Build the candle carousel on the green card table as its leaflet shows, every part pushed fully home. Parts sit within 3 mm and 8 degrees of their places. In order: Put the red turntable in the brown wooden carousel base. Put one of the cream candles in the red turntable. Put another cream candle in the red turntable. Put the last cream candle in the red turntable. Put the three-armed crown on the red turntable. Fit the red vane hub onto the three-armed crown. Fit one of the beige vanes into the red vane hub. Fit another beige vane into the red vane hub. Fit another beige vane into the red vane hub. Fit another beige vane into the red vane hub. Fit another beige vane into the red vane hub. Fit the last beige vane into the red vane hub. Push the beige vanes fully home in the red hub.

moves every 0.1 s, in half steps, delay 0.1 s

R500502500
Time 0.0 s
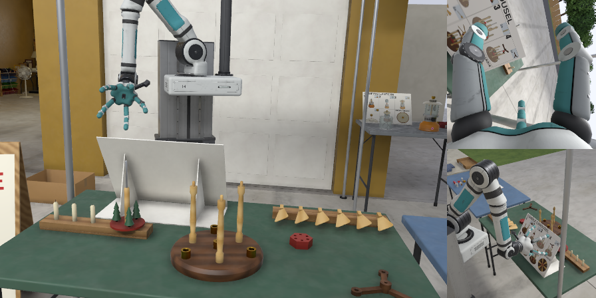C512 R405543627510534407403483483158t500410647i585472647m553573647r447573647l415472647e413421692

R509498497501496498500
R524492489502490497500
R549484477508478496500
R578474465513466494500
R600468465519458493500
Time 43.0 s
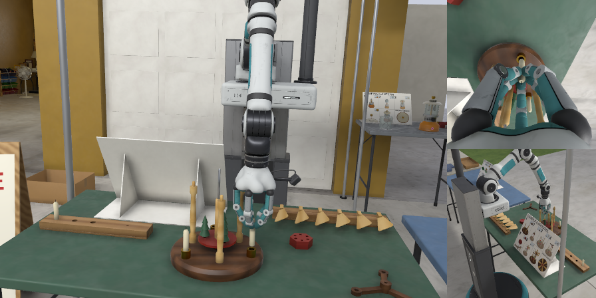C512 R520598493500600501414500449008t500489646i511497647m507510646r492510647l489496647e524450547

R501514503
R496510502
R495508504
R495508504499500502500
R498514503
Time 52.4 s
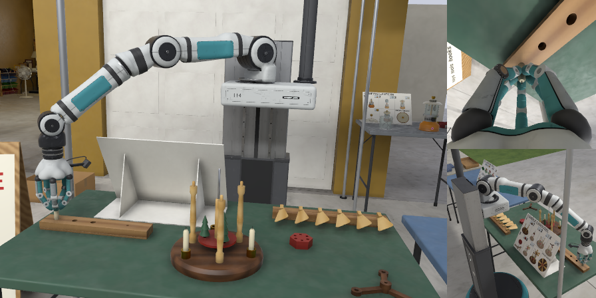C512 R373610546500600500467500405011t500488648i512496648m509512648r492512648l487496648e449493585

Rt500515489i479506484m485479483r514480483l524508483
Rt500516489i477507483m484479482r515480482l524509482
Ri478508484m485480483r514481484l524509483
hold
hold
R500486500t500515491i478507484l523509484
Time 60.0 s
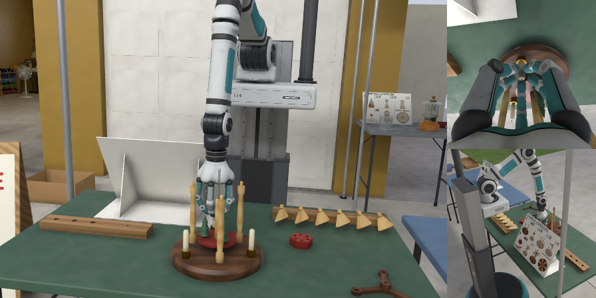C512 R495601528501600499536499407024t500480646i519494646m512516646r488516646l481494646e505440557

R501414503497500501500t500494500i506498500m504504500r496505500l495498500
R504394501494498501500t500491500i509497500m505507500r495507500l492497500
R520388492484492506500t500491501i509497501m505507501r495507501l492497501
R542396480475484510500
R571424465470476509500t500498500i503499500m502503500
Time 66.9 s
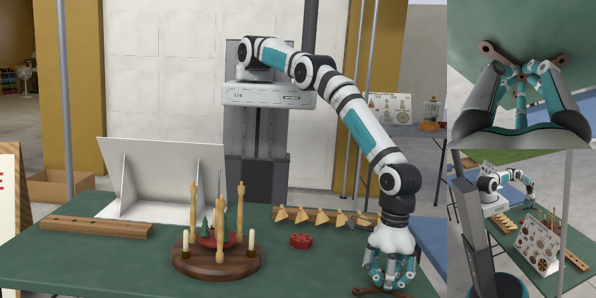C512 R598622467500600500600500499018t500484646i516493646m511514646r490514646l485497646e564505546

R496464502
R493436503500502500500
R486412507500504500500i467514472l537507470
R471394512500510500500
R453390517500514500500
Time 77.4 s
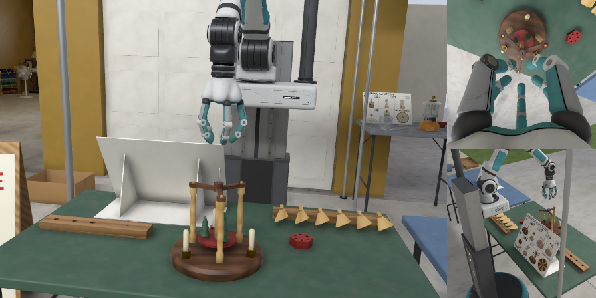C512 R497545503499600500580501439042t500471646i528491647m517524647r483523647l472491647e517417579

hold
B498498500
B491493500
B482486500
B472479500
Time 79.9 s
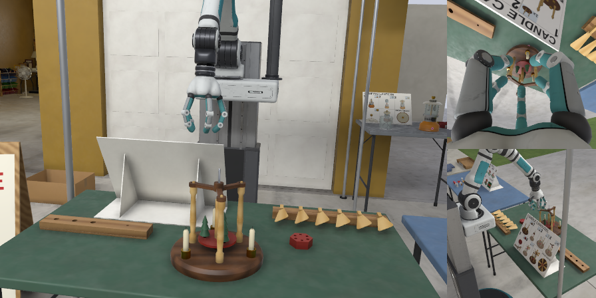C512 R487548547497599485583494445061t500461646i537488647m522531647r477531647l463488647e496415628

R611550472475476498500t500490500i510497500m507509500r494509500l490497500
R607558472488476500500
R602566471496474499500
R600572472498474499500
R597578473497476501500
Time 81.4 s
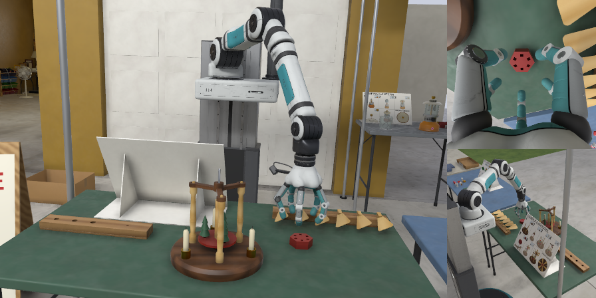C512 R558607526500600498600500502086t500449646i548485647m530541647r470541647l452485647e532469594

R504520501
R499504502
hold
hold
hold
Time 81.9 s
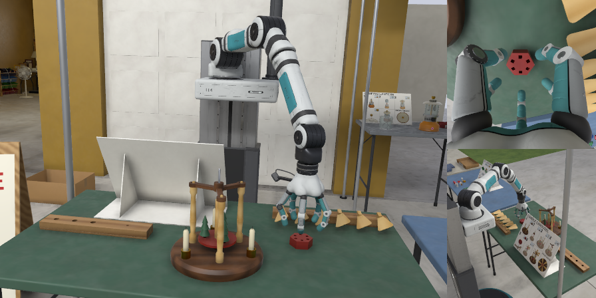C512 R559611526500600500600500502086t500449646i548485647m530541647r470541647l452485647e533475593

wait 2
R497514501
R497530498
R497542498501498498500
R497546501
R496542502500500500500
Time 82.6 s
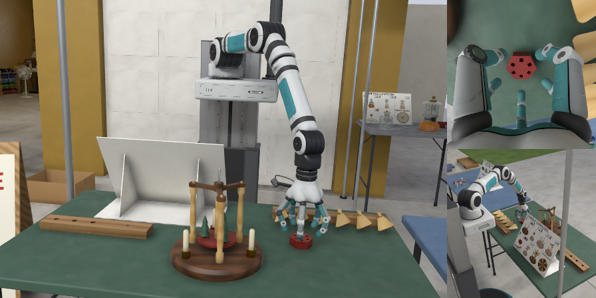C512 R559616525500600500600500503086t500449646i548485647m530541647r470541647l452485647e533481592

R497532501
R499518502
hold
hold
Rt500501500i498500500m499499500r501498500l502501500
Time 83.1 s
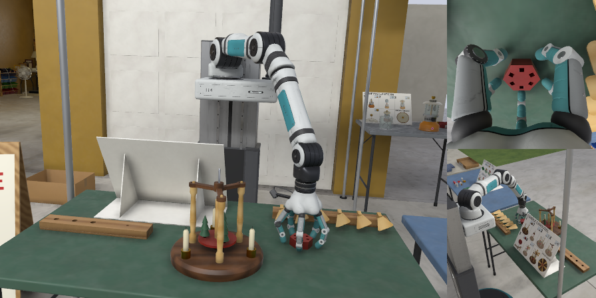C512 R559624526500600500600500503086t500449646i548485647m530541647r470541647l452485647e533487591

Rt500505500i495501500m497496500r503496500l506502500
Rr503496500
Rt500505500i495502500m497496500r503496500l506502500
Rt500505500i495502500m497496500r503496500l506502500
Rt500505500i494502500m497496500r503496500l506502500
Rt500505500i494502500m497496500r503496500l506502500
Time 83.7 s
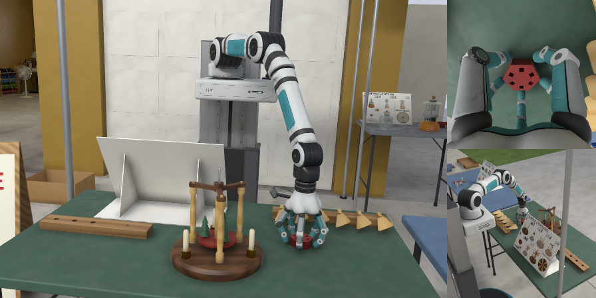C512 R559624526500600500600500503071t500457646i541487647m526536647r475535647l460487647e534487591

Rt500505500i494502500m497496500r503496500l506502500
Rt500505500i494502500m497496500r503496500l506502500
Rt500505500i499500499m497496500r503496500l502500499
Rt500499500m497496500r503496500
Rt500503499i494501498m498497499r502497499l507501498
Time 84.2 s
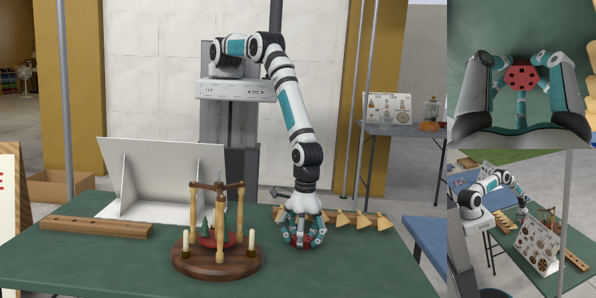C512 R559623526500600500600500503059t500462647i537489647m522531647r478530647l465489647e534487591

Rt500508497i486504496m494492497r506492496l514504496
Rt500514495i480506493m491487494r509487494l519507493
Rt500515495i478506492m489485493r510485493l521507492
Rt500513495l520506492
Rm490485493
hold
Ri479504492
R499498502
R499486502
R497470501
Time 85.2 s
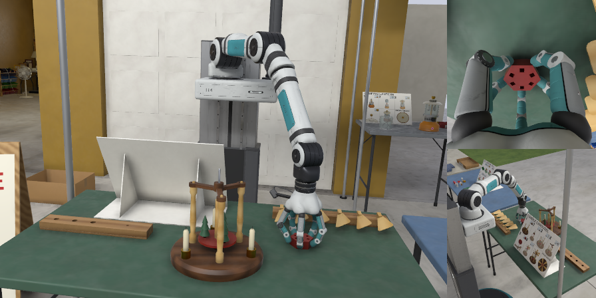C512 R559623526500600500600500503056t500464646i536490647m521530646r479529646l467490647e534486591

R496442499
R491418499500502500500
R483398496
R473392494502504501500
R459390490502504501500
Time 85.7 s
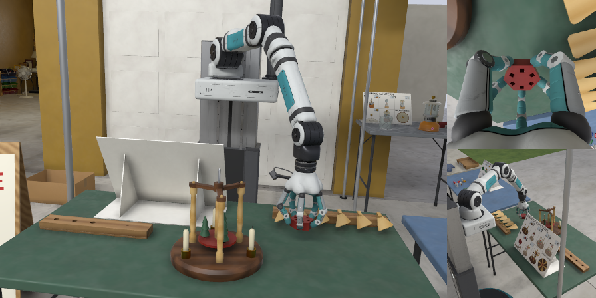C512 R557606525500600500600500502056t500464646i536490647m521529646r479529646l467490647e532471593

R451394484500504500500
R438402481500504500500
R429408477502504501500i479503492m491484493l520505492
R419416473503506499500
R416424471
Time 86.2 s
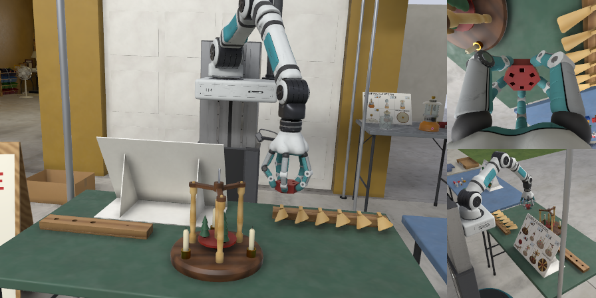C512 R541575519500600500600500497056t500464646i536489647m522529646r480529646l467490647e519450598

R410430470500504500500
R405436469499504502500
R402440467499504502500
R402446467500504500500
R402458467500504500500
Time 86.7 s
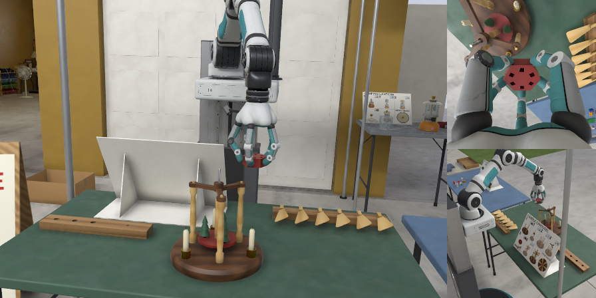C512 R515557510500600500600500493056t500464646i536489647m522529646r480529646l467490647e506445598

R407474470502504501500
R434502481
R463524490
R485520497
hold
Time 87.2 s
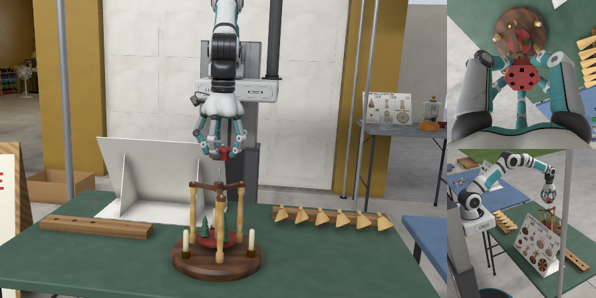C512 R498555504500600501600500491056t500464646i536489647m522529646r480529646l467490647e500450596

Rt500514495i479503493
hold
hold
hold
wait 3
R500510500499502502500
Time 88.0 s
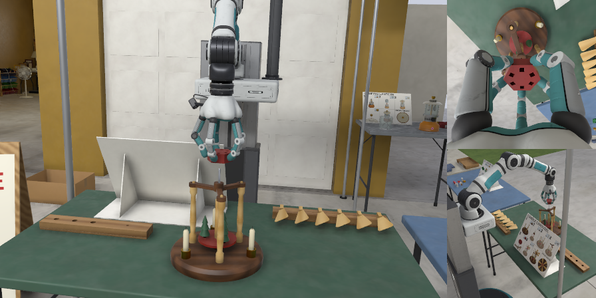C512 R497556503500600501600500491056t500464646i536489647m522529646r480528646l467490647e500450595

R500520500
R499524502499502502500
R498520503
R498514503
R499510502
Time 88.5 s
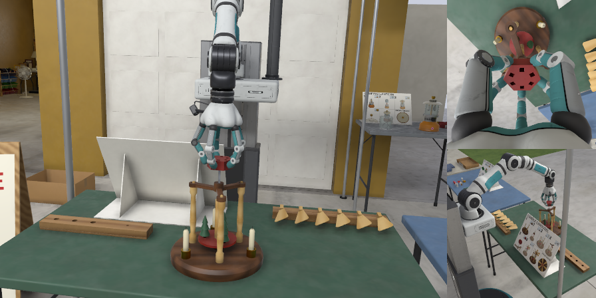C512 R497561503499600500599501489056t500464646i536489647m522529646r480528646l467490647e500453594

R499508502
R501508503
Ri478502492r508486494l519504492
R498502503
hold
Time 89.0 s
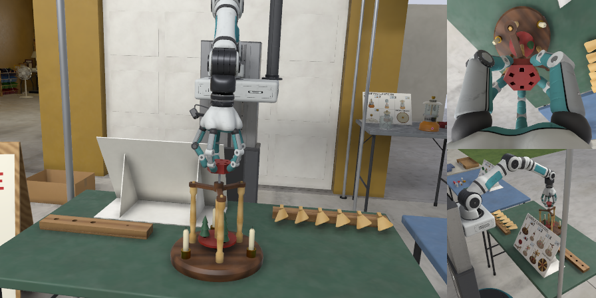C512 R497563503499600500599501489056t500463646i536489647m522529646r480528646l467490647e500453594

hold
R501508503
R501514503
R499516502
R499512502
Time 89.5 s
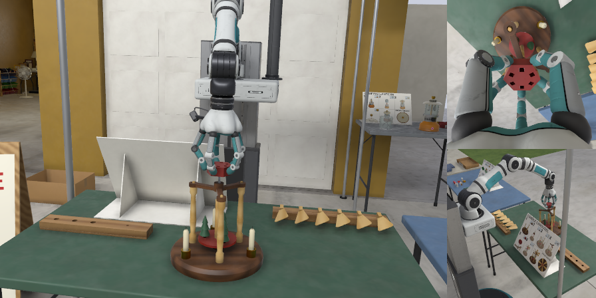C512 R497565503499600500599501489056t500463646i536489647m522529646r480528646l467490647e500454593

R499510502
R501508503
hold
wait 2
R498506503t500511497i490500497m493487495r506490496l508500498
Rt500498502i506494504m502501502r497503503l491495504
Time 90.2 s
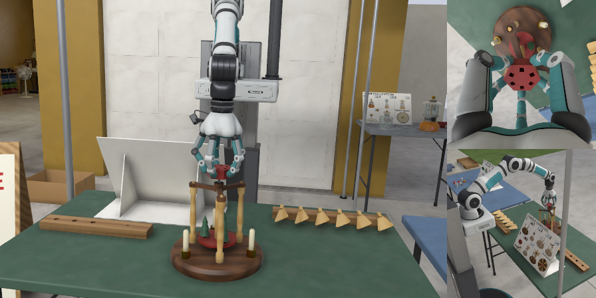C512 R498566503499600500599501489056t500463646i536489647m522529646r480528646l467489647e500456593

Rt500472505i540485503m513518505r486519505l461487504
R499506504t500458503i565479490m526538503r476534504l437480493
Rt500459498i557484485m527539498r472538498l435480480
Rt500475495i539489480m518527495r481527495l463489484
Rt500487496r490514495
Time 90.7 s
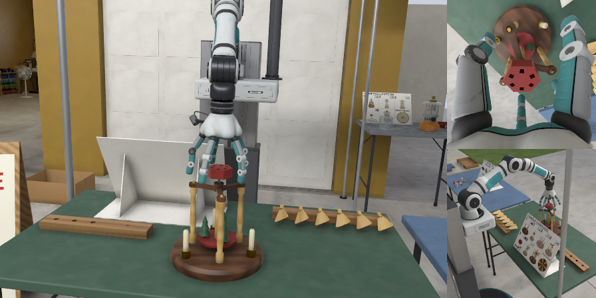C512 R497567503499600500599501489151t500416649i603466638m550568648r451567649l397466637e500456593

Ri509497492m503505498r496506498l490497492
Ri505499496
Rt500498499
Rt500499500
R499490502t500501500
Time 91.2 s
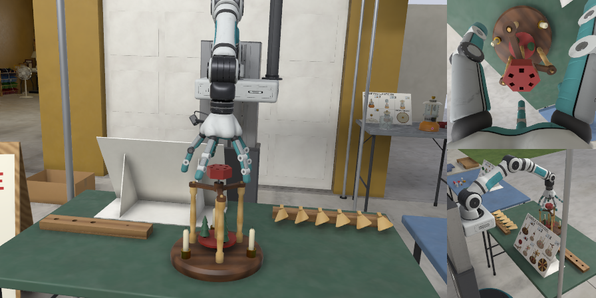C512 R497567503499600500599501489158t500409646i613464629m553573646r447573647l388464630e500456593

R499476502m500499500
R499464504t500505500m498497500r502497500
R502456508498500499500t500507500m496494500r504494500
R509460515496500499500t500509500m494492500r506492500
R517472525493500500500t500510500m494492500r506492500
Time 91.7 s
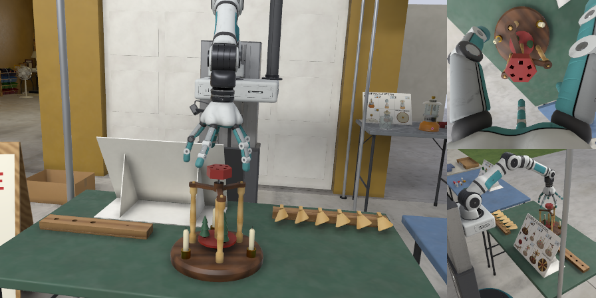C512 R498558504499600498599501489148t500418647i613464629m548566647r452567647l388463630e500449596

R521484533488500500500t500508500m494492500r506492500
R524492537484500499500t500507500m494492500r506492500
R524498540484500499500t500505500m494491500r506491500
R524502540485500497500t500506500m493491500r506491500
R525506538485500497500t500506500m493491500r506491500
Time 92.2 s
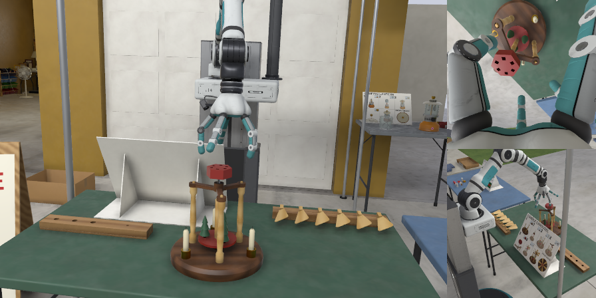C512 R504556512499599486599499489122t500429647i613464629m540554647r460555647l388463630e503437604

R525508538483502496500t500507500m493491500r506491500
R525510538483502496500t500508500m493491500r507491500
R524510537485500497500t500508500m493490500r507491500
R524512537488500500500t500508500m493490500r507491500
R524514537492500497500t500508500m493490500r507491500
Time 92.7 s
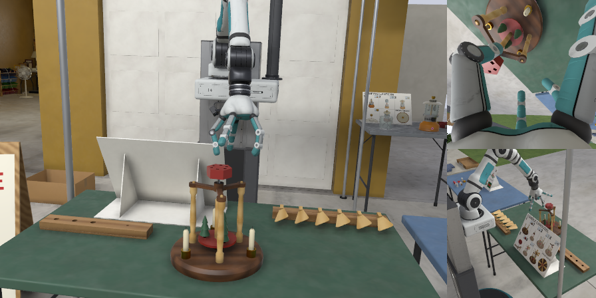C512 R512558523502596471599495489088t500442647i613464629m528539647r471540647l388463630e506427613

R525514535t500509500m493491500r507491500
R522514536t500510500m493491500r507491500
R523512534501500498500t500511500m494491500r507490500
R525514535t500511500m493490500r507490500
R525516535501500498500t500511500m497495500r504495500
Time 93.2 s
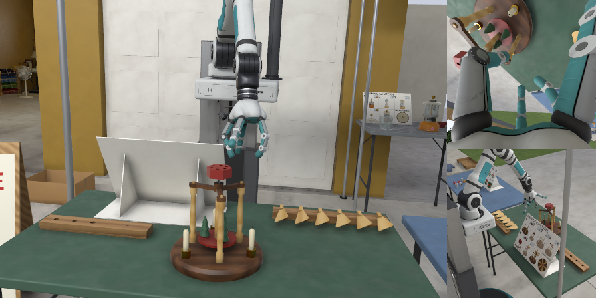C512 R519562532503595470599493489054t500458647i613464629m518525647r481526647l388463630e509424616

R523516534502500497500t500511499m497495499r504495499
R523514534t500511499r503496499
R523516534499502497500t500510500m498498500
R523516534t500501499i499500501m498497499r502497499
R523516534501500498500t500504498i496501503m496494498r504494498l502501502
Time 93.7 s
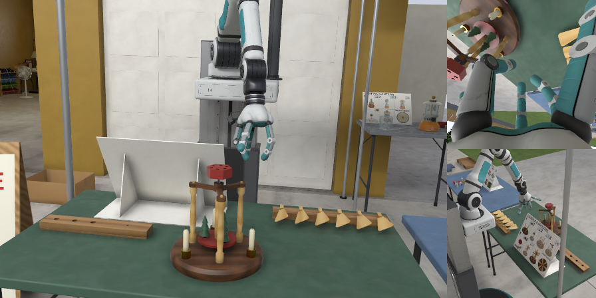C512 R526566541505595470599491488036t500472646i613464629m515520646r485520646l388463630e512424618

R523516534502500497500t500502500i500499500m500500501r500500501l500500499
R523516534t500503500i500500499m499499500r500499500l500500499
R523516534501500498500t500506498i497501503m497496498r503496498l502501502
R523518534501500498500t500500501i500500499m501502500r499502500l498499499
R523520534502500497500t500499502i504499496
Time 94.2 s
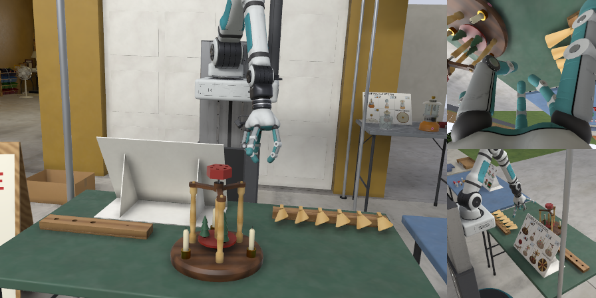C512 R533571550507596471599490488026t500477645i609464633m512516645r488517645l388464630e516423618

R521518533t500498502i504499496
R521518533501500498500i503499498
R523518534501500498500
R524520533504500498500i503499497
R522520531508500498500
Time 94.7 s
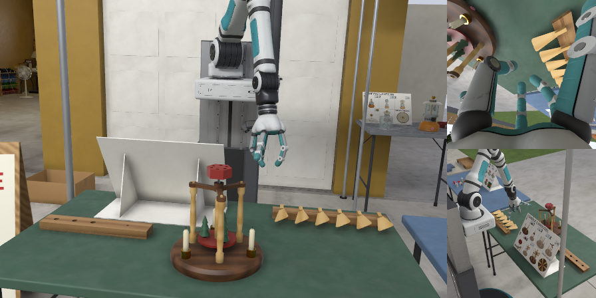C512 R538575558508596473599488488034t500475647i611464631m514520646r486520646l389464630e519424619

R521520533512500500500
R524522533515500503500
R524522530517500504500
R522522529517500504500
R521524530517500504500
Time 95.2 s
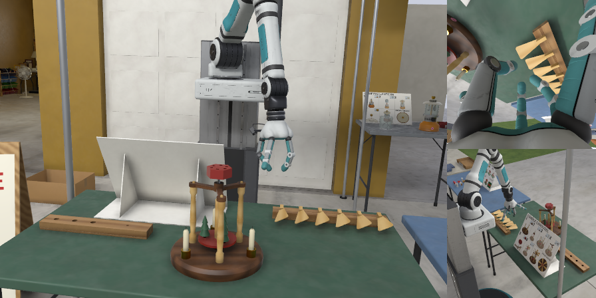C512 R545582567506599487599492486034t500475647i613463629m514520646r486520646l389464630e525428616

R522524529517500504500
R519528526517500504500
R517530525517500504500
R515532524514500504500
R516534520509500504500
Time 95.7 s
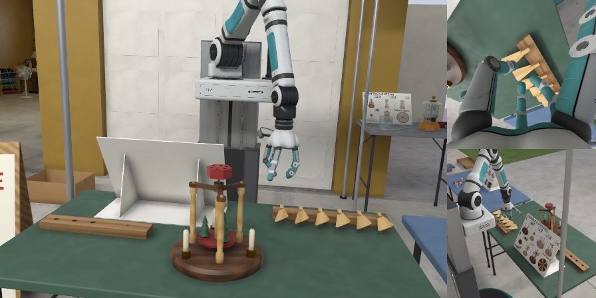C512 R551589575502600502599499485034t500475647i613463629m514520646r486520646l389464630e531434612

R510540514506500502500
R503542507
R498544503
R499544502
R499542502
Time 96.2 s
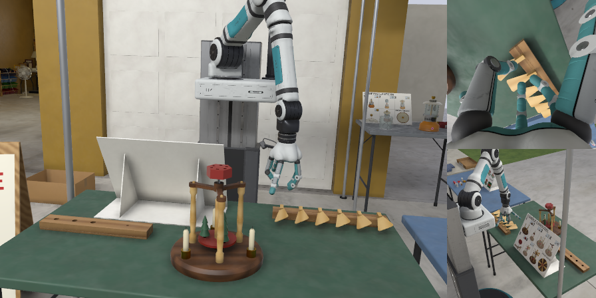C512 R552601577501600505599500485034t500475647i613463629m514520646r486520646l389464630e535444607

R499540502
R499528502
R497514501
hold
hold
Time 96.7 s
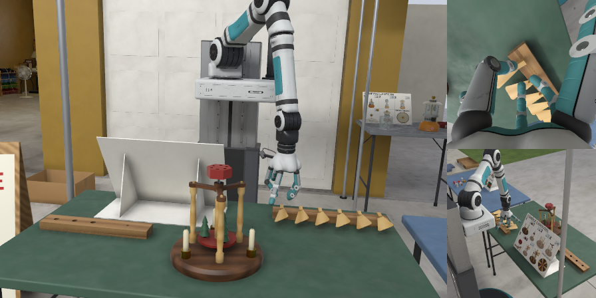C512 R552607577501600504599500485034t500475647i613463629m514520646r486520646l389464630e536449604

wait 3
R497512501
R497524501
R497536501
R496540502
R496536502
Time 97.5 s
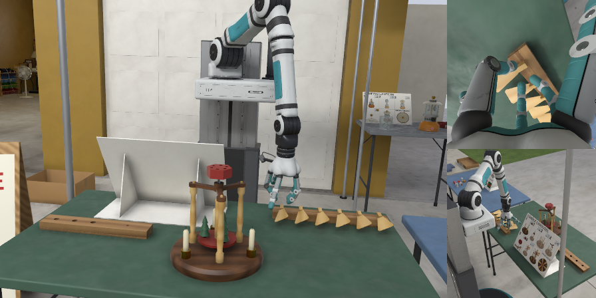C512 R552613577501600505599500485034t500475647i613463629m514520646r486520646l389464630e537455602

R498528503
R499516502
hold
hold
Rt500502500m500499501r500499501
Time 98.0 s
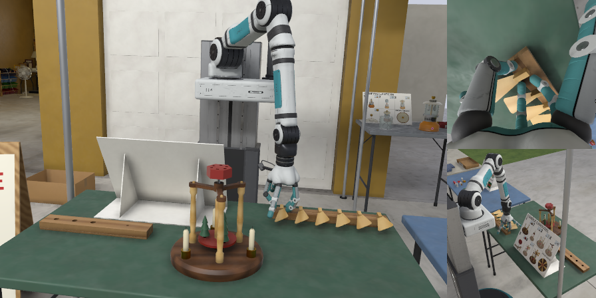C512 R552618577501600504599500485034t500475647i613463629m514520646r486520646l389464630e538458600

Rt500505500m498497501r502497501
Rt500505500m497496500r503496500
Rt500505500m496495500r504495500
Rt500505500m496495500r504495500
Rt500505500m496495500r503495500
Rt500505499m496495499r504495499
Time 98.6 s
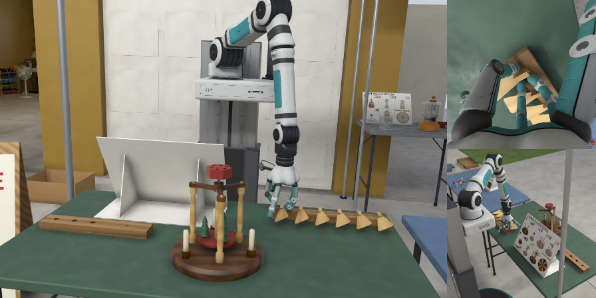C512 R552618577501600504599500485019t500483647i613463629m510514647r490515647l389464630e538458600

Rt500505500m496495499r504495499
Rt500505500m498496499r503495499
Rt500501499m499498499r500498499
Rt500506495i498501502m496494496r503495496l500501500
Rt500512492i494502505m493490493r506490493l503501503
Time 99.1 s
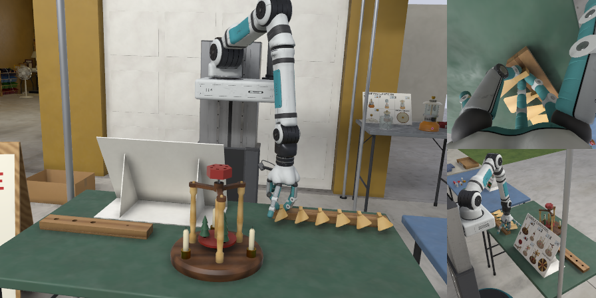C512 R552618577501600504599500485012t500486648i613463629m508512648r492512648l389464630e538458600

Rt500515491m492488491r508488492l506502505
Ri494502505l506502505
Ri494502505l506502505
Ri494502505m493489493l506502504
Ri494502504l504501503
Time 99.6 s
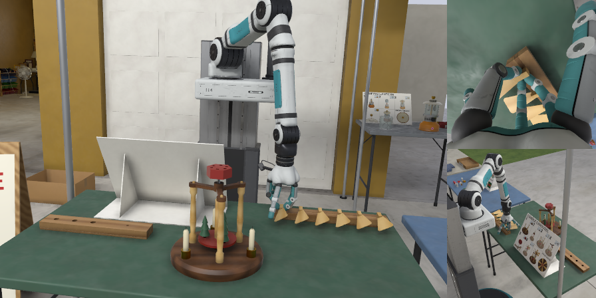C512 R552618577501600504599500485009t500488646i605466636m507510646r493510646l396466637e538458600

R498498503i494502504r506490493l503501502
R499486502i493502504l504501502
R497470501i493502504l502500501
R493450493500508500500i494502503l503501501
R485434486502520501500i495502502l504501502
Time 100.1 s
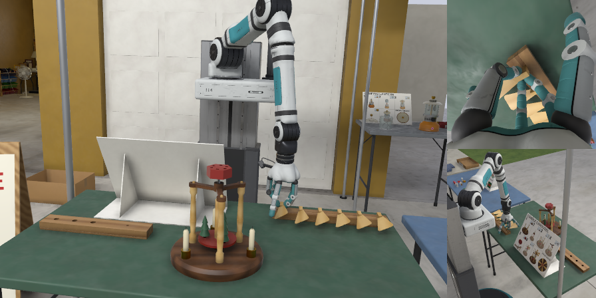C512 R552614576501600504599500485009t500488646i595469642m507510646r493510646l403468641e538455601

R478428471501544503500i496501502
R472434463501570503500m494488492l505502503
R471444460501582503500
R473452461499584504500
R472456463499584504500
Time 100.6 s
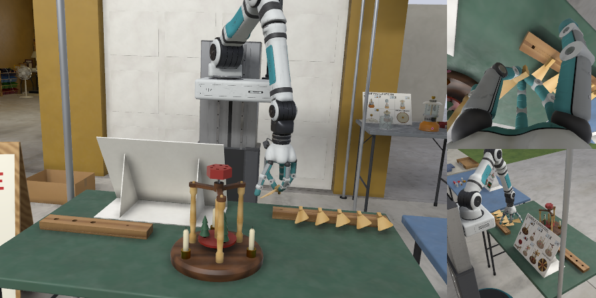C512 R546597568501600504580502440009t500488646i590471645m507510646r493510646l408470644e529442606

R472458463501584503500
R471460460501584503500
R470460459499584504500
R470460459499582504500
R471462460499582502500
